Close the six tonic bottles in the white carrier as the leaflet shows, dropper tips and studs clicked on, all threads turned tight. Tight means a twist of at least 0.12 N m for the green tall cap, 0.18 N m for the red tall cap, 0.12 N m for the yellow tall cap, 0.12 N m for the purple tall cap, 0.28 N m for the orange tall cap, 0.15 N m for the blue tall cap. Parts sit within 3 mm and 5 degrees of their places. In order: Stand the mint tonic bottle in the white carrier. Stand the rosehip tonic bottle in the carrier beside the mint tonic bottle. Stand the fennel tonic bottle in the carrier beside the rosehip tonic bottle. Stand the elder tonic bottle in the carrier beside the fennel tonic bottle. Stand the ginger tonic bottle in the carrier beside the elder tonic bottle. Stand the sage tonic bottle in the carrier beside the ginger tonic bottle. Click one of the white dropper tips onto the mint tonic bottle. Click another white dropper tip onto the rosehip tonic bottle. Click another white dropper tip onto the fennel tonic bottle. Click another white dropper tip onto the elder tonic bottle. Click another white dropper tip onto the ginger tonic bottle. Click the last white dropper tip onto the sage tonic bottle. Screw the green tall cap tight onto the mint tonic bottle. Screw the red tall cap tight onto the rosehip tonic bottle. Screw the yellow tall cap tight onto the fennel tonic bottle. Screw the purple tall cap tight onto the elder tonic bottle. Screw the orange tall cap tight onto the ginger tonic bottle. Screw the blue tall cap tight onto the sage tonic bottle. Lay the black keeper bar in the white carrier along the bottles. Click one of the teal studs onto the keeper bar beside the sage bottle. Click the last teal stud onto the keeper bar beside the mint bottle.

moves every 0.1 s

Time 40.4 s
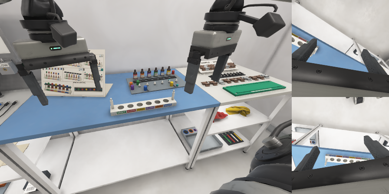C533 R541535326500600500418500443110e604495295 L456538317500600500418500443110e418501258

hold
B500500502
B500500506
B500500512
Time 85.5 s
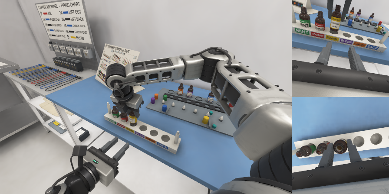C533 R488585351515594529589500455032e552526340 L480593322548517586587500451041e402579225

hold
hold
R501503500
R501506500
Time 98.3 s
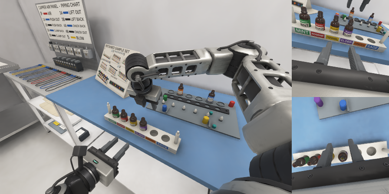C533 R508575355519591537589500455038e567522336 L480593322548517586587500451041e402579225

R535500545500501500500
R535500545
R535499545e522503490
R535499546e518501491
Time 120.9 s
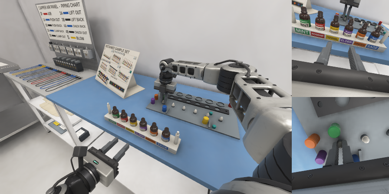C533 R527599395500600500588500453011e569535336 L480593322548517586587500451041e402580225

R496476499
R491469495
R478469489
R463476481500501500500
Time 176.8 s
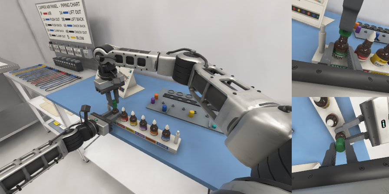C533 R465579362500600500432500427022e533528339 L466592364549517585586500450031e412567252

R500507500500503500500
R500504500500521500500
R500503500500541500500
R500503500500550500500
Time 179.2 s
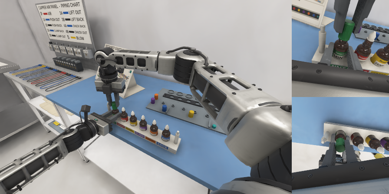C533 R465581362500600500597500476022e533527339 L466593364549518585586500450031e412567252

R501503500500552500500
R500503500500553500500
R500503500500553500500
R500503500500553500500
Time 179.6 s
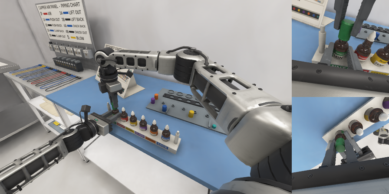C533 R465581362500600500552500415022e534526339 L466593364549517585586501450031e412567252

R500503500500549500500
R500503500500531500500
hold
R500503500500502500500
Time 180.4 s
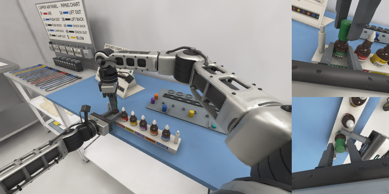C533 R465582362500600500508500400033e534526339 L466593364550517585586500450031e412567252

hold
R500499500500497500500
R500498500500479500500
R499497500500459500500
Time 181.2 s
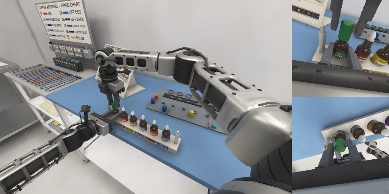C533 R465581362500600500588500452033e534527339 L466593364549518585586500450031e412567252

R500500500500448500500
R500500500500448500500
R500500500500449500500
R500500500500449500500
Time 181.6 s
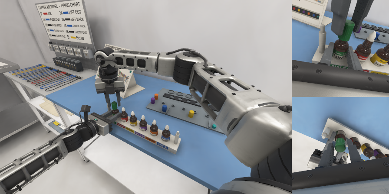C533 R465581362500600500596500527033e533528339 L466593364549518585586500450031e412567252

R500500500500448500500
R500500500500448500500
R500500500500448500500e500498500
R500500500500449500500
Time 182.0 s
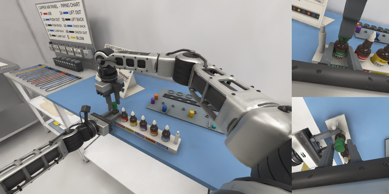C533 R465582362500600500549500587033e533529339 L466593364549517585586500450031e412567252

R500500500500449500500
R500501500500448500500
R500500500500448500500
R500500500500448500500
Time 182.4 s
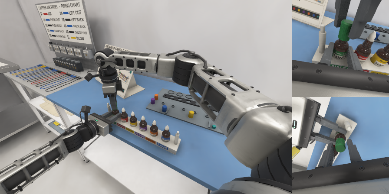C533 R465582362500600500474500597033e533529339 L466593364549517585586500450031e412568252

R500500500500448500500
R500500500500449500500
R500500500500449500500
R500500500500452500500
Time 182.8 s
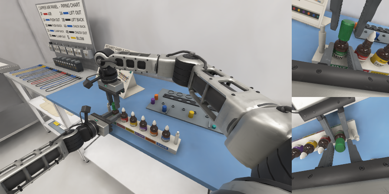C533 R465582362500600500414500552033e533530339 L466593364549518585586500450031e412567252

R500500500500470500500
R500499500500489500500
hold
R500500500
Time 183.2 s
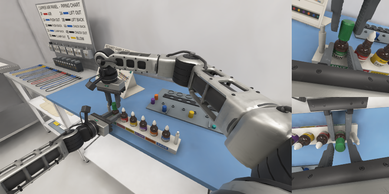C533 R465582362500600500406500535033e533530339 L466593364549518585586500450031e412567252

R500500500500500500492
hold
R500500500500500500492
hold
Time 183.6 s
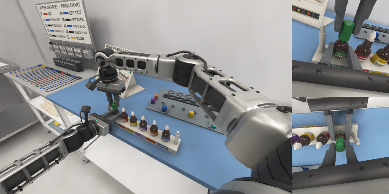C533 R465582362500600500406500535022e533530339 L466593364549518585586500450031e412567252

R500500500500504500500
R500501500500523500500
R500502500500543500492
R500503500500552500500
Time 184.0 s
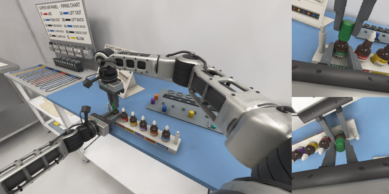C533 R465582362500600500430500571022e533530339 L466593364549517585586500450031e412568252

R500503500500553500500
R500503500500553500500e502497499
R500503500500554501500
R500503500500554500500
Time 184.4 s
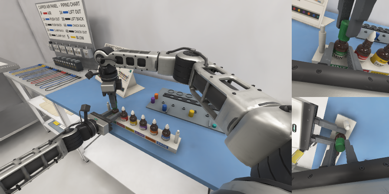C533 R465581362500600500502500600022e533527339 L466592364549517585587501450031e411567252

R500503501500554500500
R500503501500554500500
R500503501501554500500
R500503501501554500500
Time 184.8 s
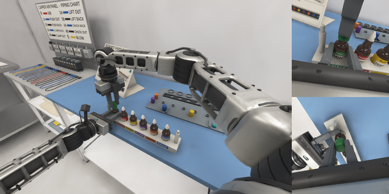C533 R465581362500600500574500567022e533527339 L466592364549517585586500450031e411566252

R500503501501554500500
R500503501501554500500
R500503501501553500500
R500503501500553500500
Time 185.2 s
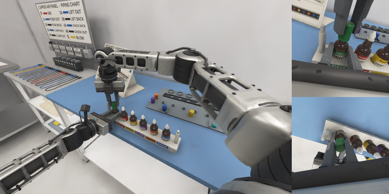C533 R465581362500600500600500494022e533527339 L466592364549517585586500450031e411567252

R500503501500554500500
R500503501501554500500
R500503501501554500500
R500503501500554500500
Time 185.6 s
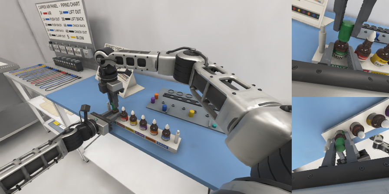C533 R465581362500600500564500424022e533527339 L466592364549517585586500450031e411567252

R501503501500552500500e501496500
R501503501500541499500
R501503501500527499500
R500503501500515500500
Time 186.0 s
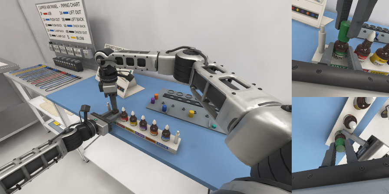C533 R465582362500600500519500402022e533526339 L466592364551518584586500448032e411566252

R500503501
hold
hold
R500503501500502500512 L500500500500498500510
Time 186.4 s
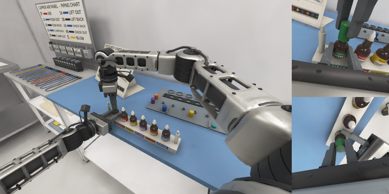C533 R465582362500600500517500401025e534526339 L466592364551518584586500449032e411566252

L500500500500498500509
hold
hold
R500495500 L496500496
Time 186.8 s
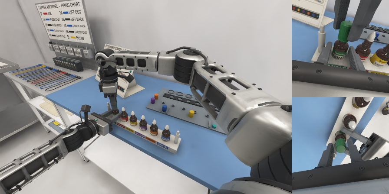C533 R465582362500600500515500401034e534527339 L466592363549518585586500450041e411567252

R500486500 L492500488
R507480501501499500500 L489500482
R521478503501496499500 L489500478
R539484506501494499500 L497500477
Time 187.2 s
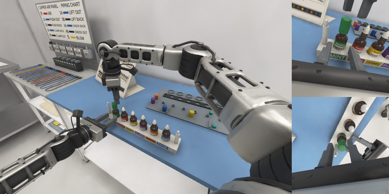C533 R472574363500600501519501402034e537523339 L462592355549518585587500450041e406567246

R552493509501492499500 L510501476
R560501510501491499500 L519500477
R562504510501491499500 L521500481
R561505510501490498500 L516500487
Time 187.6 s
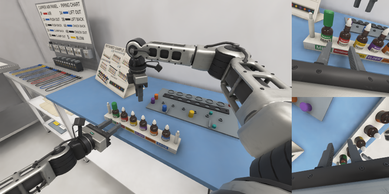C533 R497574368501600503532502405034e560524338 L470592346549518585587500450041e403570240

R561505510501490498500 L507500494
R561505510502491498500
R561506510502491498500
R561506510501491498500
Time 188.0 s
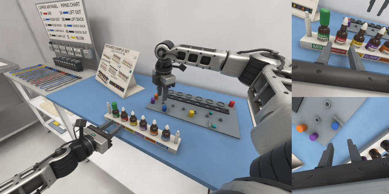C533 R524577372503600506546504411034e581527332 L470592345549518585587500450041e403571240

R560506510501491498500
R560506510501490498500
R561506510501490498500
R561506510501491498500
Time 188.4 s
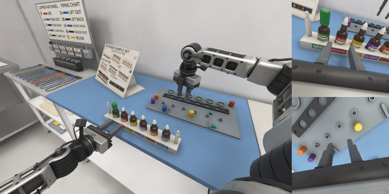C533 R551579377505600508558504419034e596530321 L470592345549518585587500450041e403571240

R561506510501491498500
R560506509501490498500
R561505510501490497500
R561505510501491497500
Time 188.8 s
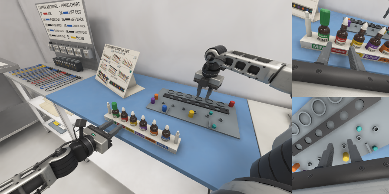C533 R578582381506599510569503428034e605533312 L470592345549518585587500450041e403571240

R561506510501491498500
R561506510502490498500
R560506510502490497500
R559506510501490497500
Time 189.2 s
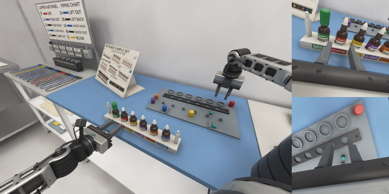C533 R604584385508599513579502438034e609533307 L470592345549518585587500450041e403571240

R557506509501491498500
R548508508501493498500
R534512506501495498500
R518513504501496498500
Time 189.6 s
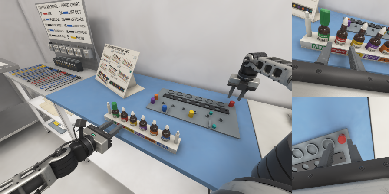C533 R623589388509599514584500446034e607533309 L470592345549518585587500450041e403571240

R506508503
R501504501500500500500
hold
hold
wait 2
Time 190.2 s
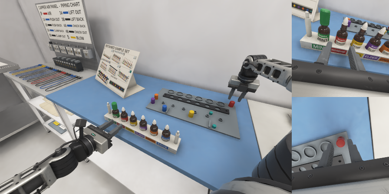C533 R624590389509598515585500447034e607533310 L470592345549518585587500450041e403571240

R500506500
R500513500
R499517500
R499516500
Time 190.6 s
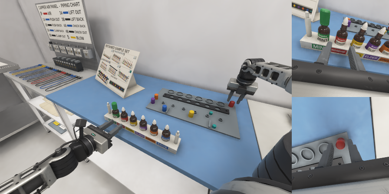C533 R624595389509598515585500447034e607533310 L470592345549518585587500450041e403571240

R499510500
R500505500
R500502500
hold
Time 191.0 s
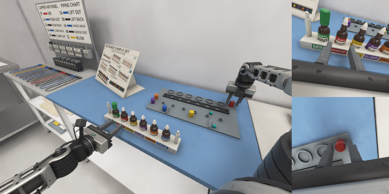C533 R624598389509598515585500447034e606534310 L470592345549518585587500450041e403571240

hold
R500500500500500500466
hold
hold
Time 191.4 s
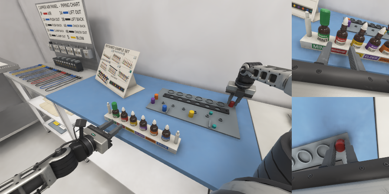C533 R624598389509599515585500447022e606534310 L470592345549518585587500450041e403571240

hold
R500499500
R500492500
R499484500
R494474498500498500500
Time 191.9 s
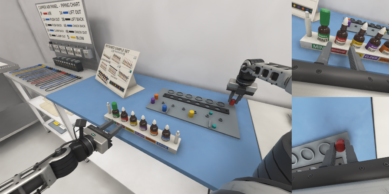C533 R623593389509598515585500447022e607533310 L470592345549518585587500450041e403571240

R486469497500496500500
R469475493499493500500
R452485489498489500500
R445490487498487500500
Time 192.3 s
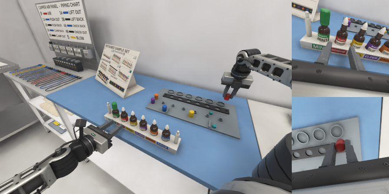C533 R607583385508599515591499459022e609533306 L470592345549518585587500450041e403571240

R443492486499486501500
R442494486499486501500
R441494486498486501500
R441494487499486501500
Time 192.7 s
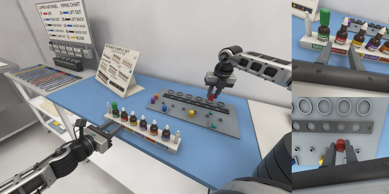C533 R582580379504599515598499479022e610532305 L470592345549518585587500450041e403571240

R441494486499486501500
R442493486499486501500
R442493487499486500500
R442494487500486500500
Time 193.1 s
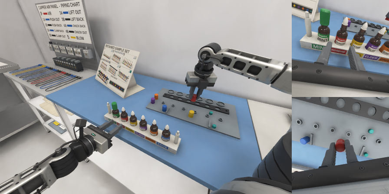C533 R557577373501599515600499500022e606532311 L470592345549518585587500450041e403571240

R442494487500486501500
R442493487500486501500e478496524 Le500500500
R443493487500486500500
R443492487500486501500
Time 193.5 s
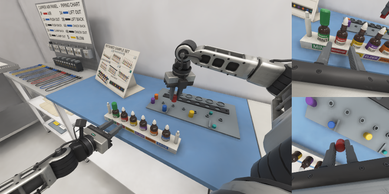C533 R532574367497599515598500521022e596531321 L470592345549518585587500450041e403571240

R442494486500486501500
R442494487500486501500
R442494487500486500500
R443494487501486501500e459492520
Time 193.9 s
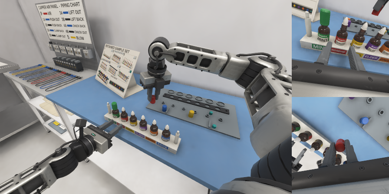C533 R506572361494599513591500541022e580530332 L470592345549518585587500450041e403571240

R443495486501487501500
R445497487501487501500
R448500488501488501500
R460504491501490501500
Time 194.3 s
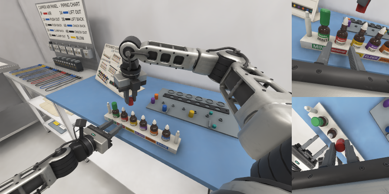C533 R483571355490599513582500558022e561527338 L470592345549518585587500450041e403571240

R473507494501493500500
R487507497 L501500500
R496505500
R500502500500500501500
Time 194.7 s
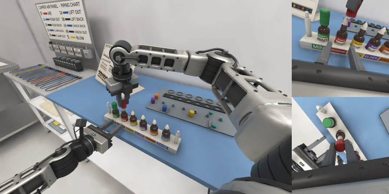C533 R478573354490599514579500561022e554528339 L471592345549518585587500450041e403571240

hold
R500500500
hold
hold
R497501503
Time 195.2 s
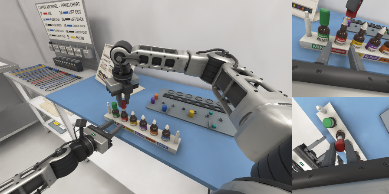C533 R478573354489598514579500561022e555528339 L471592345549518585587500450041e403571240

R495503506
R496508504
R499512502
R501512500
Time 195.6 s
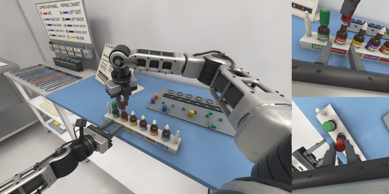C533 R476577356489598514579500561022e553530340 L471592345549518585587500450041e403571240

R501511500
R500509500
R500507500
hold
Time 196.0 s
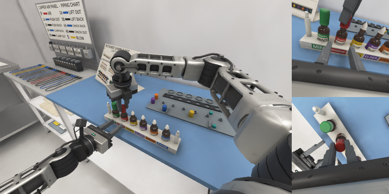C533 R476580356489598514579500561022e554531340 L471592345549518585587500450041e403571240

hold
hold
R500501500500500500512 L504501508
R500501500500498499500 L509500515
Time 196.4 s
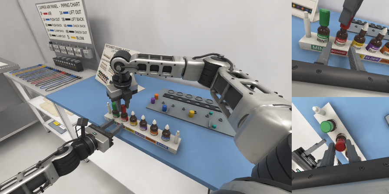C533 R477581356489598514579500561034e554531340 L472592348549518585587500450041e404571241

R500500500497489498500 L512500518
R500499500495478496500 L511500518
R500499499495464494500 L511500518
R500500499496454493500 L510500517
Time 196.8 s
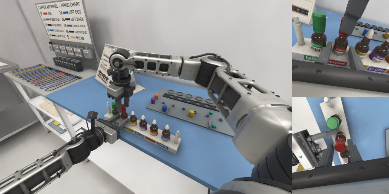C533 R477581356493600504548500588034e552531340 L477592355549518585587500450041e410570248

R500500499498449493500 L506500510
R500500500499448493500
R500499500500448496500
R500499500500448499500e497495500
